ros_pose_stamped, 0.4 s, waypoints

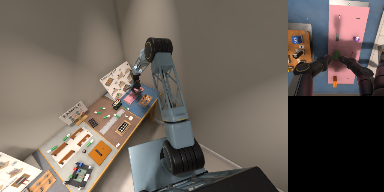R 791 71 56, 2 3 -100, 75 66 3, 17, tips 0 -21 176, 30 120 161, 0 19 178, -30 123 158. Base. Camera 14 184 924, 62 -17 -77, -26 -97 0
pose: {position: {x: 0.7913, y: 0.0714, z: 0.0555}, orientation: {x: 0.409, y: 0.912, z: 0.016, w: 0.002}}
gripper: {position: 0.0166}
thumb: {thumb_x: 0.0000, thumb_y: -0.0212, thumb_z: 0.1755}
index: {index_x: 0.0303, index_y: 0.1205, index_z: 0.1608}
middle: {middle_x: 0.0000, middle_y: 0.0188, middle_z: 0.1780}
ring: {ring_x: -0.0303, ring_y: 0.1232, ring_z: 0.1584}
base: {forward: 0.0000, left: 0.0000, turn_left: 0.000}

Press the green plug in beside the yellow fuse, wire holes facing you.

pose: {position: {x: 0.7920, y: 0.0733, z: 0.0448}, orientation: {x: 0.409, y: 0.912, z: 0.016, w: 0.002}}
gripper: {position: 0.0245}
thumb: {thumb_x: 0.0000, thumb_y: -0.0252, thumb_z: 0.1755}
index: {index_x: 0.0303, index_y: 0.1228, index_z: 0.1584}
middle: {middle_x: 0.0000, middle_y: 0.0228, middle_z: 0.1780}
ring: {ring_x: -0.0303, ring_y: 0.1252, ring_z: 0.1564}
